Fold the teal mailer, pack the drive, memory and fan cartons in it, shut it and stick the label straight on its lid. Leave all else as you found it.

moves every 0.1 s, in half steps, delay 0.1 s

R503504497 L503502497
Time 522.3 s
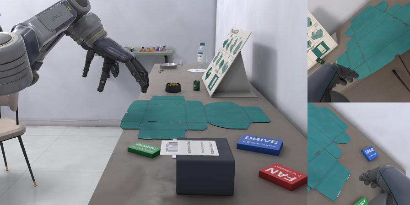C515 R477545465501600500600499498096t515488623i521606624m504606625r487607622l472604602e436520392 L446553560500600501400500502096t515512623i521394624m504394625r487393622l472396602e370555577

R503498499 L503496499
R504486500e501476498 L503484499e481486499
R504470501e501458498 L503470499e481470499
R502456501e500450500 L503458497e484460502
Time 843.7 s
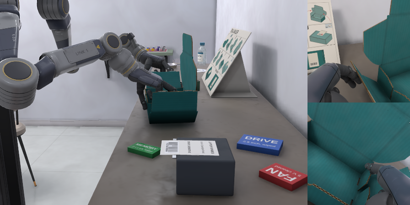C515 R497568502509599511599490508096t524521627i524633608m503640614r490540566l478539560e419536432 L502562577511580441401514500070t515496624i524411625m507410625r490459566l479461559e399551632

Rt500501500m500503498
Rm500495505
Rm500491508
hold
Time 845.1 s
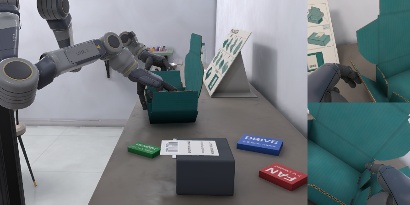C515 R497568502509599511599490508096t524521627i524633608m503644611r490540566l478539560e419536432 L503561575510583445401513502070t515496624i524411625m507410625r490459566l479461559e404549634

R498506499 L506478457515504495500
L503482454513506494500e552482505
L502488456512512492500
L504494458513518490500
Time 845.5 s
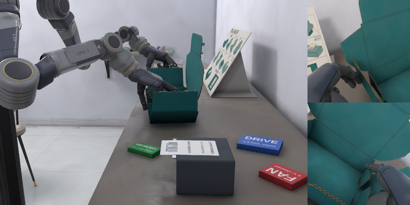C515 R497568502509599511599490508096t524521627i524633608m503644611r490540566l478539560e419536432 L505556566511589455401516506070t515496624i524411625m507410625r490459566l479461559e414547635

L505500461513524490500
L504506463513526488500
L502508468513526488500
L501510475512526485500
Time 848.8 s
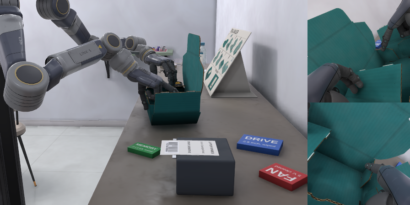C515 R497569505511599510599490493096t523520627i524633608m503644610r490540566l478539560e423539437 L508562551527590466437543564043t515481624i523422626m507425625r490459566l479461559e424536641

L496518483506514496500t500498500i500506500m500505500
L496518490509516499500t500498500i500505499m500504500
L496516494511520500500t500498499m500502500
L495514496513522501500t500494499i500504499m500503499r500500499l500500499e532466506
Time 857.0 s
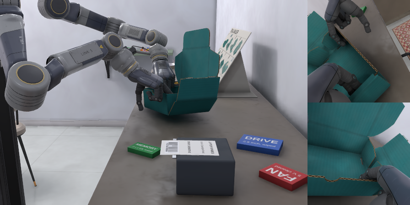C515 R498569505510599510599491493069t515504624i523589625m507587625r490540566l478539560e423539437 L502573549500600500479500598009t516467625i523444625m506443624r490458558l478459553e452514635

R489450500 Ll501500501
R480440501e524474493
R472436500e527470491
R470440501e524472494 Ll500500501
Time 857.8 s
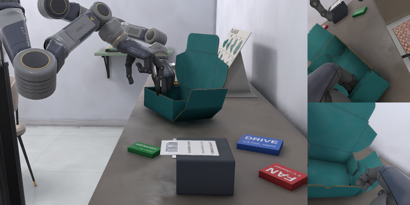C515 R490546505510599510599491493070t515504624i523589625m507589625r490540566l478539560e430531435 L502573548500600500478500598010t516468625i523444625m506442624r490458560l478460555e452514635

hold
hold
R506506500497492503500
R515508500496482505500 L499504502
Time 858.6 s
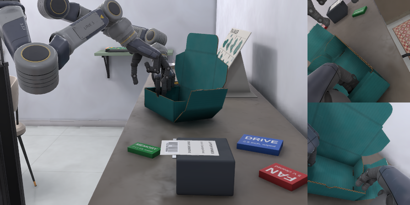C515 R495548505502600505599498515070t515504624i523589625m507589625r490540566l478539560e432528433 L502573548500600500478500598010t515468625i523444625m506442624r490458559l478460555e452514635

R528514500492466510500
R526514500493466508500e522470500 L497506501
R522512500493472506500
R515510500494480504500
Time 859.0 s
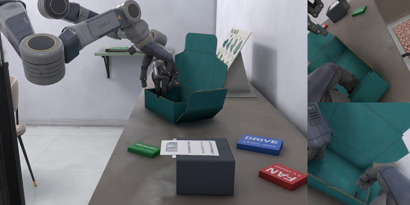C515 R501551504494600498591506540070t515504624i523589625m507589625r490540566l478539560e436523433 L502574548500600500478500598010t515468625i523444625m506442624r490458559l478460555e452514635

R509506499497488503500
hold
hold
hold
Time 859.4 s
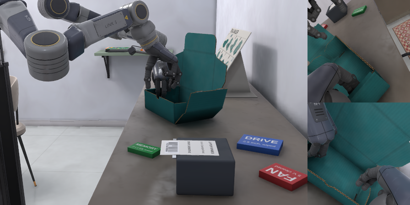C515 R503552504492600496588509547070t515504624i523589625m507589625r490540566l478539560e438521434 L502574548500600500478500598010t515468625i523444625m506442624r490458559l478460555e451514635

R497520501
R497538501
R497544501
R499542502
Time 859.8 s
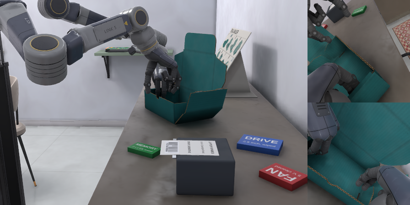C515 R503557504492600496588509546070t515504624i523589625m507589625r490540566l478539560e437523434 L502574548500600500478500598010t515468625i523444625m506442624r490458559l478460555e451514635

R499544502
R497542501 Lt501494498
R487536495e485512494
R478528489501502498500e479510487 L498504499
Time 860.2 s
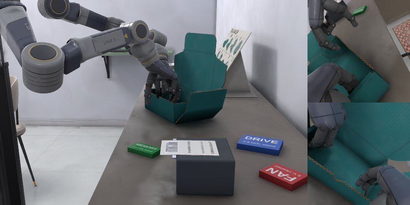C515 R503566505492600496588509547070t515504624i523589625m507589625r490540566l478539560e434528436 L502574548500600500478500598010t515468625i523444625m506442624r490458559l478460555e451514635

R477514489501506498500 L498502495500502500500i499503499
R478504491500510500500 L500502489500504500500m500501500l501500499
R476502490500516500500 L502502484500506500500i500504499
R474502490500520500500 L503502482499508502500t501493499
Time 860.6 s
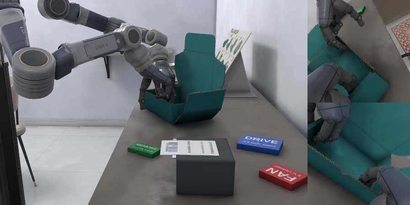C515 R498568502492600497591508541070t515504624i523589625m507590625r490540566l478539560e429531433 L502574547500600501480499598010t515468625i523444625m506442624r490458559l479460554e452515634

R472502489500520500500 L504502480497508501500i500503499r499500500e516494481
R472502489499520502500 L504502480498506499500t501492498
R471502491499518502500 L504504480500508500500
R471502491500518500500 L504502480500510500500
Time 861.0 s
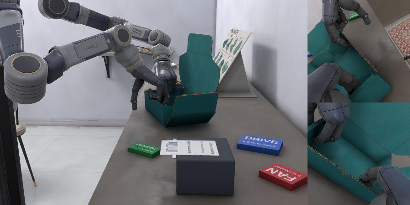C515 R492568500492600498596509527071t515504624i523589625m507590625r490540566l478539560e425533433 L503574543500600501486499599009t515468625i524446625m506443624r489458559l479460554e455514630

R474502490500520500500 L503502482498510499500r501500500
R476502490500520500500 L503502482498510499500
R475502492500520500500 L504504484499512502500
R475502492499520502500e496504500 L504504484499512502500
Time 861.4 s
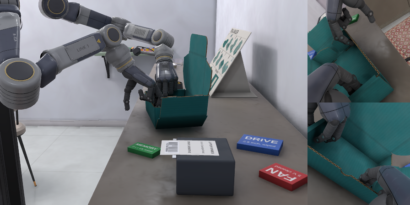C515 R487568498492600500599508512071t515504624i523589625m507590625r490540566l478539560e421537433 L504574538501600501495499600009t516468625i524446625m506443624r490458558l479460554e458515625

R475502492497520501500e500502500 L501504486498512499500
R477502493498518499500m499499501 L503504488498512499500i499501500
R481502494500516500500 L502504490499510502500
R484502496500512500500 L501504492499506502500
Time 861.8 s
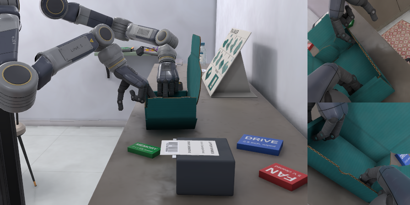C515 R482568496492600500600508497071t515504624i523590625m506590625r490540566l478539560e418539433 L505574535501600500505500600009t516468625i523446625m506443624r490457558l479460554e461515621

R490502498500506500500m500498500
L500504500500500500500
Ri501499501 Lt500492498i501499500
hold
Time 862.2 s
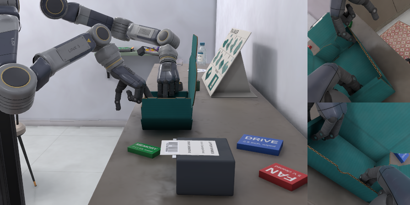C515 R480568496492600501599508493071t515504624i524590625m506590626r490540566l478539560e417540434 L506574534501600501507499600009t516468625i523446625m506443624r490457558l479460554e462515619

Ri500499500 Lt500494499
L499500502497498503500t500498500i499500500
L501498503494498504500t500501500i499500500m500499500
Rm500498499 L500496504494496504500t500502500i499498500m500497500
Rm500500499 L500496504494496504500t500503499i500497500m500496500
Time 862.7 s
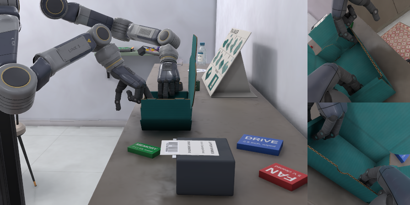C515 R481568496492600501599508493070t515504624i524589625m506589626r490540566l478539560e417540434 L506573534500600499507501600010t516469625i523446625m506443624r490458559l479460554e462516619

Rm500501500 L501496503494496504500t500504499i500494500m500495500
L502496501495498502500t500511500i501485501m500487501r500501503l500500502
L499496497497498501500t500517500i501477501m500481501r500501505l500500503
L498500495502500501500t499519500i500479501m500478501r500501505l500500503
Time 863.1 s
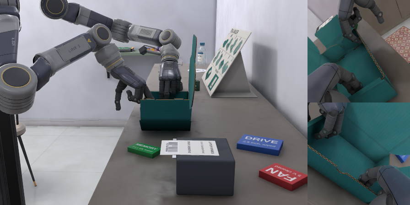C515 R480568496492600501599508493070t515504624i524589625m506589625r490540566l478539560e417540434 L507572534497600495504505600024t516475625i523437625m506435625r490458560l479460554e461517620

L498500493504500500500i500484500r500501503
L498500493503500497500l500500502
L498502493503500497500r499500502
L498502493l500501501
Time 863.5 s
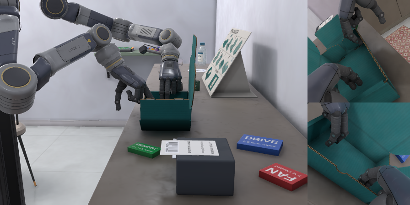C515 R481568496492600501599508493070t515504624i524589625m506589625r490540566l478539560e417540434 L507572533497600497504504600065t515493625i523414626m506413626r491460565l479460558e462516618

L498500493503500499500r500500501
L498500493505500498500l500501501
L498502493e510484491
L498502493503500499500
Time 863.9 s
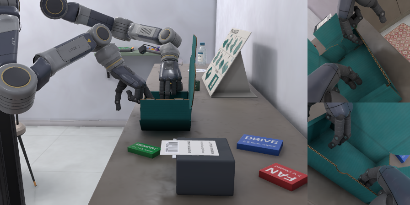C515 R481568496492600501599508493070t515504624i524589625m506589625r490540566l478539560e417540434 L507572532498600500504501600066t515494625i523413626m506413626r490460566l478461559e463515617

L498502493503500497500l501500500
L498502493503500497500
L498500493503500499500
L498500495503500499500
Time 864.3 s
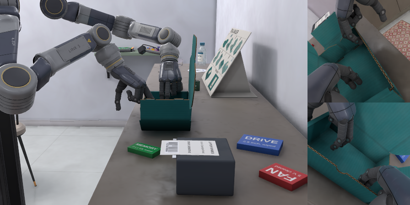C515 R481568496492600501599508493070t515504624i524589625m506589625r490540566l478539560e417540434 L507572530500600502504498600066t515494625i523413626m506413626r490460566l479461559e464513615

L497500497503500499500
hold
hold
hold
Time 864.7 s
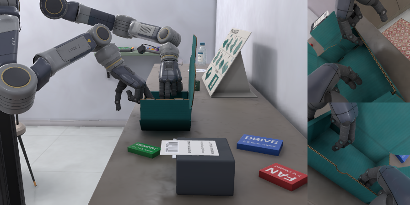C515 R481568496492600501599508493070t515504624i524589625m506589625r490540566l478539560e417540434 L507572529500600504504496600066t515494625i523413626m506413626r490460566l479461559e465512614

hold
hold
L499502502
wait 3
R500502500 L497508501
L497514501
R500500500 L499520502500502500500
R502498501 L499524502
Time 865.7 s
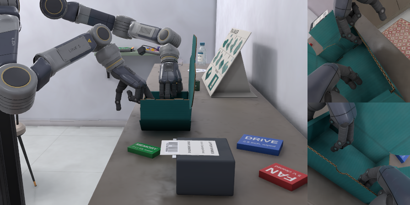C515 R481568496492600501599508493070t515504624i524589625m506589625r490540566l478539560e417540434 L507573529500600504504496600066t515494625i523413626m506413626r490460566l479461559e465513614

R502498501 L499524504500502500500
R500498500 L499524504
R500500500 L499520502
R500496500 L497518501500502500500m500499500
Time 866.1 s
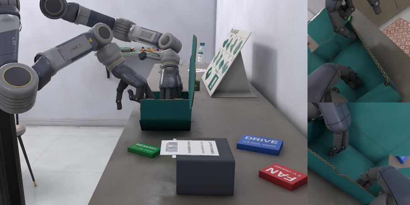C515 R481568496492600501599508493070t515504624i524589625m506589625r490540566l478539560e418539434 L507578530500600503505497600066t515494625i523413626m506414625r490460566l479461559e464516613

R500476500
R502456494 Li501499500
R509446471505498498500 L499516504i501498500m500497501
R514446443513498494500e471478465
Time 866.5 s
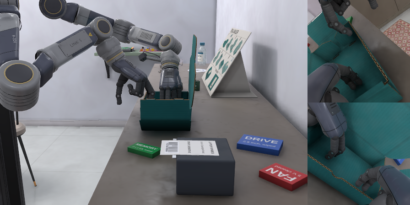C515 R482562495492600501599508493070t515504624i524589625m506589625r490540566l478539560e421538434 L507578529500600501506499600065t515494625i523414625m506414625r490460566l479461559e463517613

R518454421517496494500
R520466411520496493500 Lm499497501
R521472409523496492500 L497516501
R525472411523496492500
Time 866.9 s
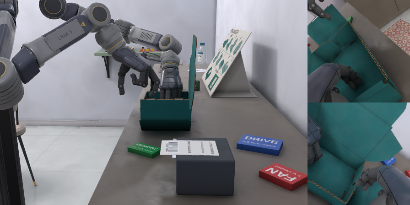C515 R486552480496599513600504497070t515504624i524589625m506589625r490540566l478539560e410536427 L508579530500600501506499600066t515494625i524413625m507414625r490460566l479461559e463517613

R530478413523494490500e459498488
R534486419527494487500e472500495 Lm499496501
R540498432531494487500
R545510447534492485500 Lm499496502
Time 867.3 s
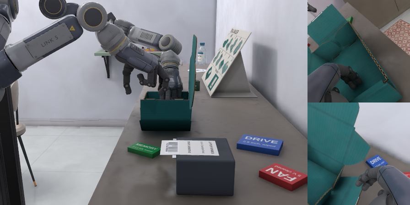C515 R493546462503595531600497501070t515504624i524589625m506589625r490540566l478539560e399537425 L508579529500600501506499600066t515494625i524413625m506413625r490460566l479461559e463517613

R541514462529494486500
R532512474523496490500
R516508487513498494500
Lm499495502
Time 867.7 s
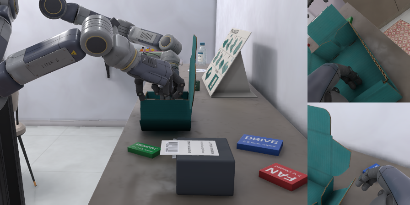C515 R502548453509585552599487504070t515504624i524589625m506589625r490540566l478539560e400540428 L508578529500600501506499600066t515494625i523413625m506413625r490460566l479461559e463517613

R499502502 L496516505506500500500
hold
Li501499500
hold
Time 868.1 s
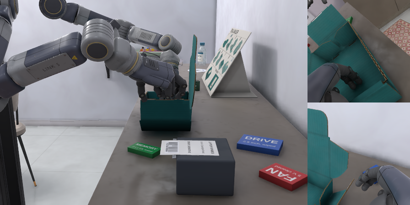C515 R502548453510584554599486504070t515504624i524589625m506589625r490540566l478539560e400541429 L507578529501600501506499600067t515494625i524412625m506413625r490460566l479461559e463517613

hold
R501500503 Lm500495502
hold
Li500501500
hold
Lm500494502
R499510502
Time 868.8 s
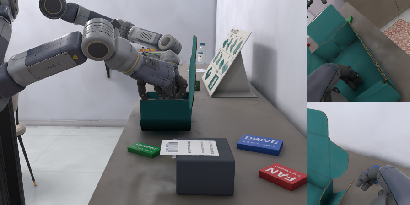C515 R503548453510584554599486504070t515504624i524589625m506589625r490540566l478539560e401541429 L507578529501600501506499600067t515494625i524412625m506413625r490460566l479461559e463517613

R499522502 Li499501500
R499536502500498500500
R500546504
R502550512e493512512 Lm501494502
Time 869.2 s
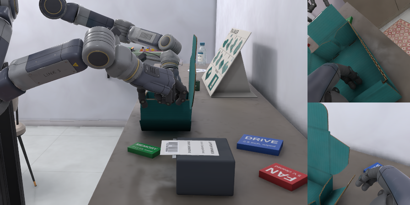C515 R503553453509584554599486505070t515504624i524589625m506589625r490540566l478539560e400542430 L507578529501600501506499600067t515494625i524412625m506413625r490460566l479461559e463517613

R500546522
R501528530498500499500
R501504541494502500500
R503486546490500498500
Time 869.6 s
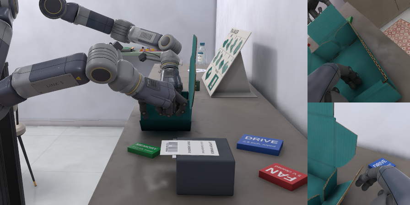C515 R503561458509584553599486505070t515504624i524589625m506589625r490540566l478539560e399546434 L508578529501600501506499600067t515494625i524413625m507413625r490460566l479461559e463517613

R502480548489496496500
R502480548489494496500i500501500
R504484549488492493500e516490491 Lm500494502
R504490549487486490500e519488490
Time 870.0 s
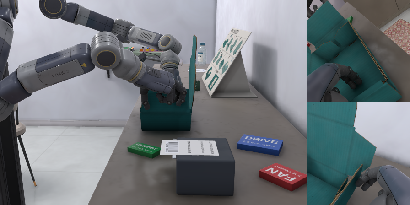C515 R504556469511588546598484509070t515504624i524589625m506589625r490540566l478539560e401546434 L508578529501600501506499600067t515494625i523413625m507413625r490460566l479461559e463517613

R504498545485478490500
R505504541485472488500
R505508536485470488500 Lm500493502
R503512529487470484500
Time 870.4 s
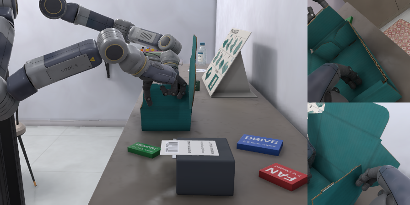C515 R505556478511592537593477528071t515504624i523590625m506589625r490540566l478539560e404544433 L508578529501600501506499600067t515494625i523413625m506413625r490460566l479461559e463517613

R503514519490472481500
R503518510494472478500
R502520507494472476500
R501518503495476479500
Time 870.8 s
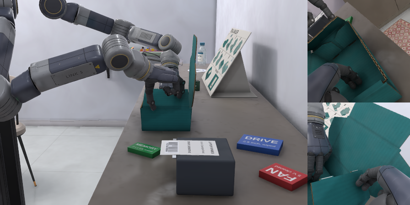C515 R506559481518592534580467549071t515504624i523590625m506589625r490540566l478539560e406545435 L508578529501600501506499600067t515494625i523413625m506413625r490460566l479461559e463517613

R501516503496480483500i501499500
R501512503496488488500
R499508502498494495500i501498500
hold
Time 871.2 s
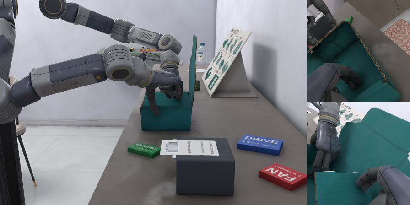C515 R507561482525591534569459559071t515504624i523590625m506589625r490540566l478539560e405547437 L508578529501600501506499600067t515494625i523413625m506413625r490460566l479461559e463517613

hold
R501508503499494497500t500505500i500494500m500496500
R500512504497488492500t500513500i500487500m500488500
R500514504497486492500t500513500i500487500m500488500e509492493
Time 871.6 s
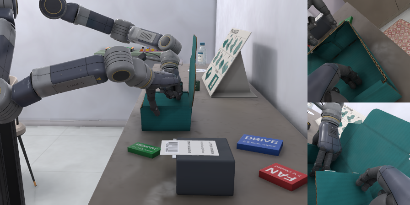C515 R507562482525590535567458562066t515507624i524589625m506587625r490540566l478539560e405547437 L508578530501600501506499600067t515494625i523413625m506412625r490460566l479461559e463517613

R500514504496486494500t500512500i500487500m500488500
R500514504494484493500t500510500i500488500m500488500
R499514504494484493500t500509500i500490500m500488499 Lm500494502
R499514502493482495500t500504499i500498499m500495498l501501499
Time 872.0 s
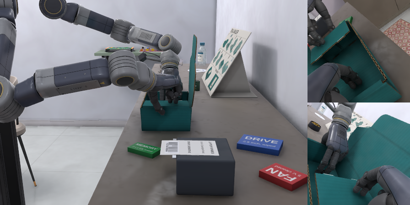C515 R507563483527590535556456570036t515522624i524571625m506575626r490540566l478539560e407547437 L507578530501600501506499600067t515494625i523413625m506412625r490460566l479461559e463517613

R497514501490480498500t501505498i500498499m500495498r500501498l501501498
R497512503487478499500t501503499i499500500m500497499r500500497l501500498
R497512501487478501500i500499500r500500497l500500498
R499512502487478501500
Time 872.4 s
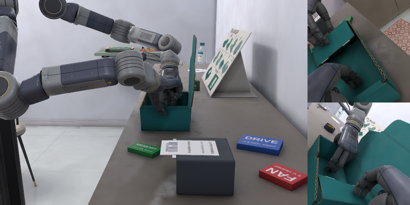C515 R507565483524592532544460581029t515526623i523569625m506573625r490540564l479539558e411544435 L507578529501600501506499600067t515494625i523413625m506412625r490460566l479461559e463517613

R497510503487478499500 Lm500495502
R495508502483478500500
R495508502477478499500
R495506502475478499500t500502500i500498500m501496500
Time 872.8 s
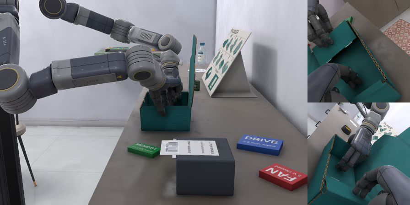C515 R506566483520595525529470591029t515527623i524569625m506572625r490540563l479539557e416540434 L507578529501600501506499600067t515494625i523413625m507412625r490460566l479461559e463517613

R492506503475478499500e529466486 Lm499496502
R492506503475478499500t500503500i500497500m500497500
R492506503477480497500t501503500
R495504502487488499500t501504500i500497500m500498500
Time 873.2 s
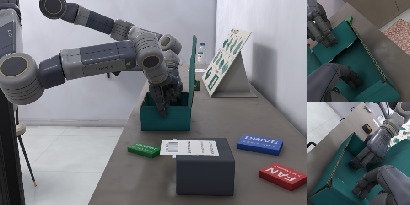C515 R505567484519598510513488598026t515528623i524568625m506569625r490540563l479539557e422534431 L507578529501600501506499600067t515494625i523413625m506412625r490460566l479461559e463517613

Ri500496500m500498500l500500499
Rt501504499m500498499
R500504500t501505499i500496499m500497499r500501499
Ri499496499
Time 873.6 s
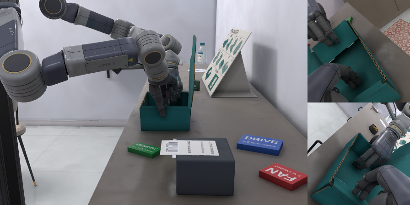C515 R504567483518598507510491599023t515528624i524567625m506566624r490540562l478539556e424532431 L507578529501600501506499600067t515494625i523413625m506412625r490460566l479461559e463517613

Rt501506499i499495499m500498500r500501498l501501498
Rm500498500r500500497
Rt501505499i500497500m500499500r500500497l501501498
Rt501503500i500498500r500501498l500501498
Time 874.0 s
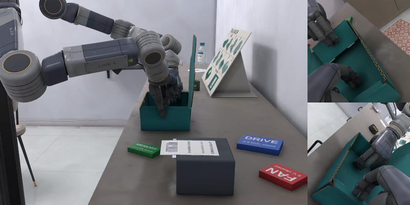C515 R504567483518598507510491599021t515529624i523566625m506565624r490541560l479540554e424532431 L507578529501600501506499600067t515494625i523413625m506412625r490460566l479461559e463517613

Rt501501500m500500501l500500499
R497506501496498499500t501502500r500500501l500500501 Lm500496501
R497512501493498495500
R496518500494498493500m500500499
